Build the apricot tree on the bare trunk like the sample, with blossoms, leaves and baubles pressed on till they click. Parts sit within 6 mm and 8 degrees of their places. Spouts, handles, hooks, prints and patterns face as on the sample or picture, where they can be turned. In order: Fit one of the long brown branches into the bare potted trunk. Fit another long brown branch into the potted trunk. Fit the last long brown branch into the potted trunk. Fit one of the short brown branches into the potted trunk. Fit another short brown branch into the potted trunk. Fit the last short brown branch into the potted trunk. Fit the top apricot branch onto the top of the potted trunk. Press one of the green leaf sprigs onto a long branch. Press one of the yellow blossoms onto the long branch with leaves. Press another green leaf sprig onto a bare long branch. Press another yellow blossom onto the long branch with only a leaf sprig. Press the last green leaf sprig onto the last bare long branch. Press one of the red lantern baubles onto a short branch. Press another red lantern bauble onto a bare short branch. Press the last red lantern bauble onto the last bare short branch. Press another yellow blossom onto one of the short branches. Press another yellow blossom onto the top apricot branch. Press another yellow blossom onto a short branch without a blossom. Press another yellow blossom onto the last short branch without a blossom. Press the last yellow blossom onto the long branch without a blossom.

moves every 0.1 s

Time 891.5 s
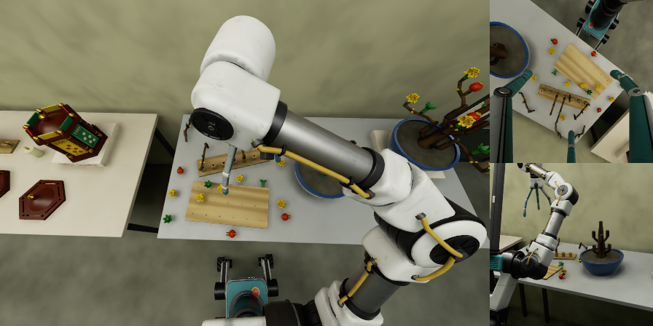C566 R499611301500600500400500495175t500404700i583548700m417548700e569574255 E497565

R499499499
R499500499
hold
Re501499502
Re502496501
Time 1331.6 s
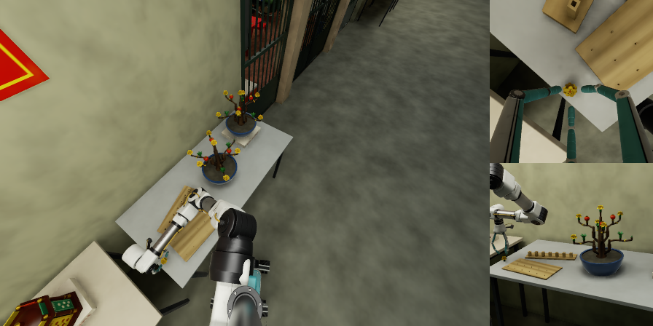C558 R378796267500600501594500465048t500470700i526515699m474515700e443721330 E417558

R500500497
R501499498500499500500
hold
R501499499
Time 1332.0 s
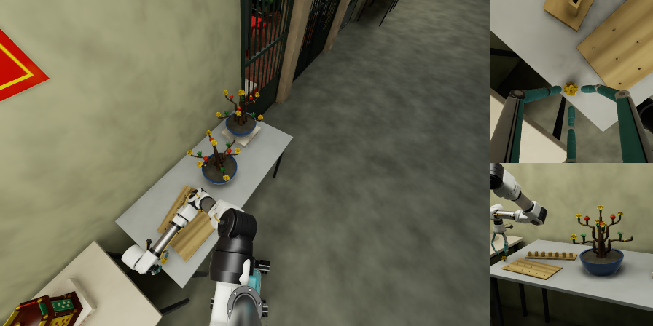C558 R377797266500600500594500465048t500470700i526515699m474515700e443721330 E417558

hold
R501503500
R501509500
R501515500
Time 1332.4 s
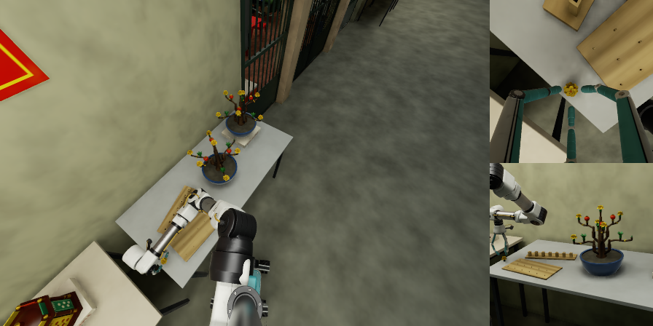C558 R377799266500600500594500466048t500470700i526515699m474515700e443721330 E417558

R500520500
R500520500
R500519499
R501515499t500502499i498499500m502499499
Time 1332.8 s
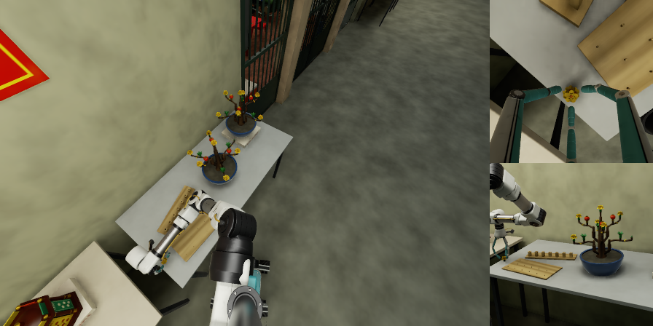C558 R377805266500600500594500466048t500470700i526515699m474515700e444723328 E417558

R501510499t500507499i493496499m508495498
R501506499t500502500i499500500m502499500
Rt500506499i493496499m507496499
Rt500497501i503502501m497502501
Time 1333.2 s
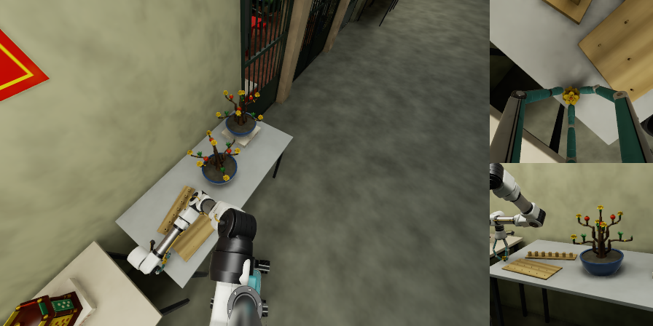C558 R377808266500600500594500466036t500475699i521512699m479512699e444723328 E417558

hold
Rt500501500i498499500m502499500
Rt500509497i489494497m511494497
Rt500515496i482490495m518490495
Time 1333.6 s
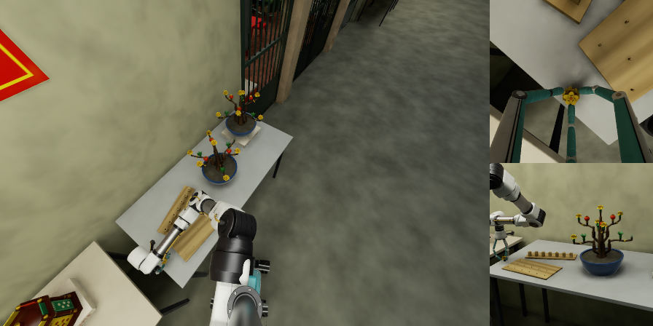C558 R377808266500600500594500466034t500476698i520512699m480512699e444724328 E417558

Rt500500501i499500500m500500501
Rt500504500i493496499m506496499
Rt500509498i487492496m512492496
Rt500513496i484490495m517490494
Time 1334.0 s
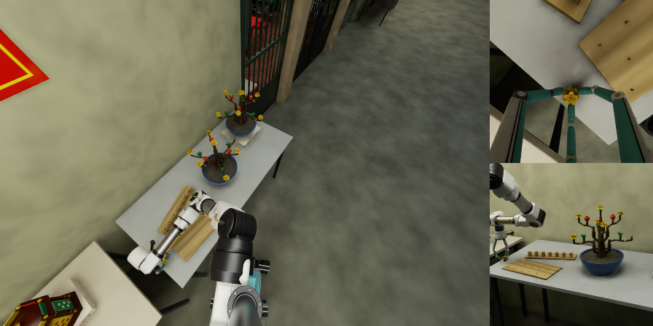C558 R377808266500600500594500466032t500477699i519511699m481511699e444724328 E417558

Rm516491494
hold
Rt500511497
hold
hold
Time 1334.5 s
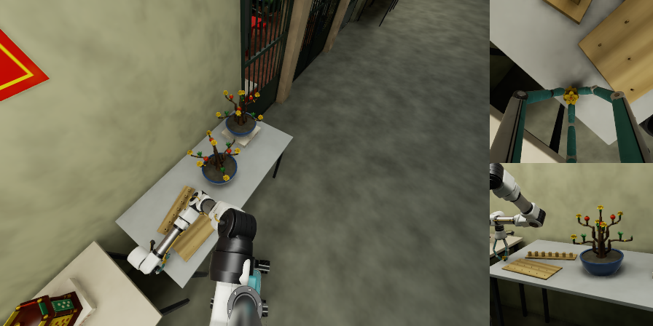C558 R377808266500600500594500466030t500478698i519510699m482511698e444724328 E417558

hold
Ri485493495
R500500500
R499500500
hold
R500499499
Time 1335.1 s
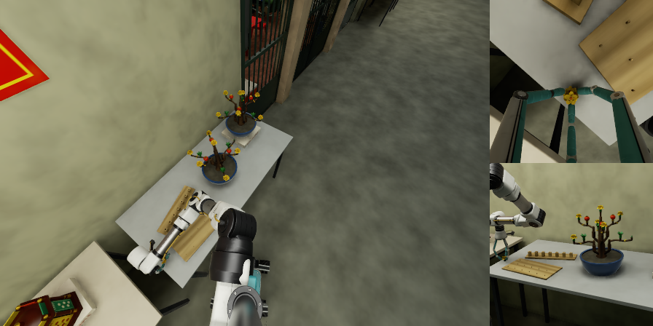C558 R377808267500600500594500466030t500478698i519510699m482511698e444723328 E417558

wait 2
R501491499i484494495m514490495
R502483501500501500500
R507475511
R515473525500502500500t500505499i491497497m510494497
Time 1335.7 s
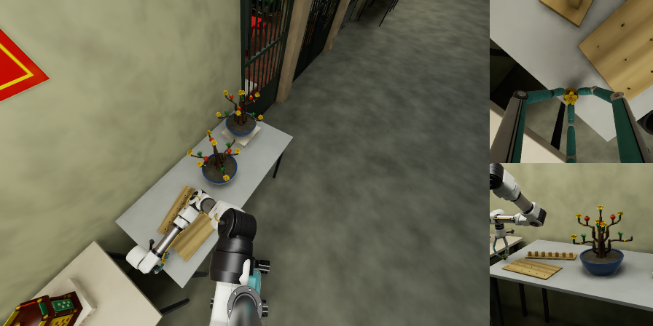C558 R377805267500600500594500465030t500478698i518510699m481510698e444722329 E417558

R524470542500504500500
R530469554500505500500
R534468562500506500500i491496497m510495497
R535469564500507500500
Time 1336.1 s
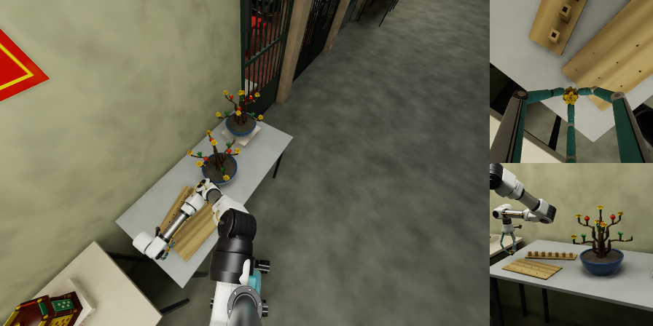C558 R386794284499600500592501460031t500478699i518511699m481510699e454716345 E417558

R535468564500507499500
R535467563500508499500
R534464562500508499500
R534462560500508499500
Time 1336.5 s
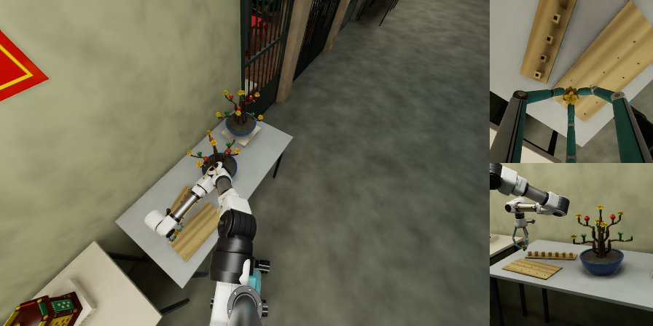C558 R397784305499600500588500452031t500478699i518511699m481510699e469702362 E417558

R533459559500508499500
R532456558500509500500
R532454557500509500500
R531453556500510500500
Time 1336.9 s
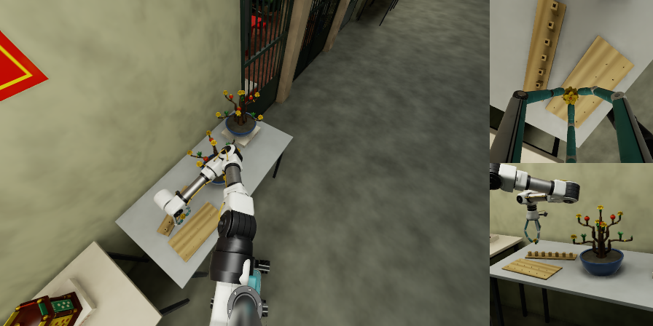C558 R408770325499600500582500443031t500477699i518511699m481510699e485681373 E417558

R531451555500510499500
R530450554500510499500t500506498i492495497
R530449553500510499500
R530448553500510499500
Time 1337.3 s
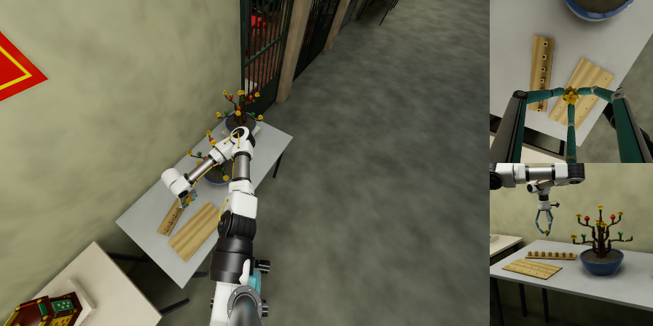C558 R417756342499600500576500435031t500477698i518511699m481510699e500654377 E417558

R529447552500510500500
R529447552500510500500
R529447552500510500500
R529446552500510500500e537457479
